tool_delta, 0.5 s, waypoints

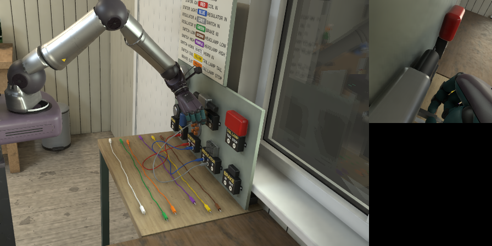R 101 534 1266, 33 93 15, 44 -2 -90, 0, tips 15 36 107, 18 55 109, 7 45 63, -10 43 56, -22 42 51. Base. Camera 742, 3 39 92, 100 -7 0

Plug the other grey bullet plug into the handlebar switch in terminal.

R513497503500501499501t505521486i505479483m500500500r500500500l501500501 B500500500
